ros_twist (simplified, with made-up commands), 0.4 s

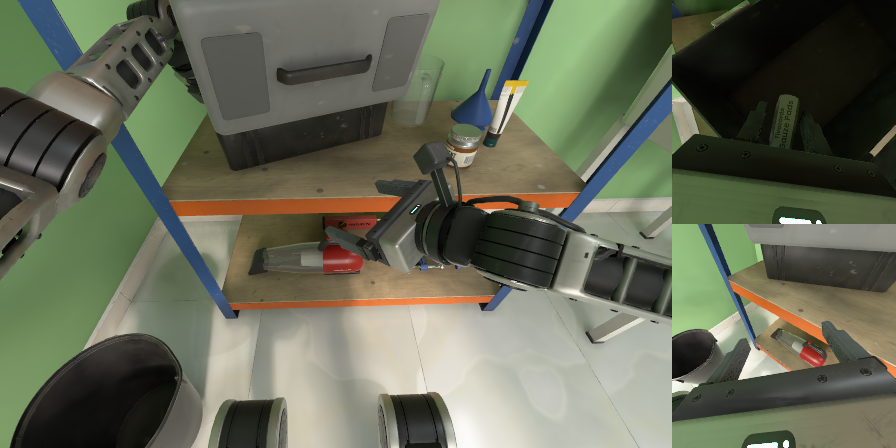R 416 -48 86, 70 58 -42, 69 -70 18, 100. L 731 191 97, 48 -26 -84, -48 -88 0, 46. Camera 120 -2 373, 68 -2 -73, -3 -100 0

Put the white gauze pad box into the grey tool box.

right_twist: {linear: {x: 0.000, y: 0.000, z: 0.000}, angular: {x: 0.00, y: 0.00, z: 0.00}}
right_gripper: {position: 0.100}
left_twist: {linear: {x: 0.012, y: -0.016, z: 0.090}, angular: {x: 0.00, y: -0.14, z: -0.10}}
left_gripper: {position: 0.046}
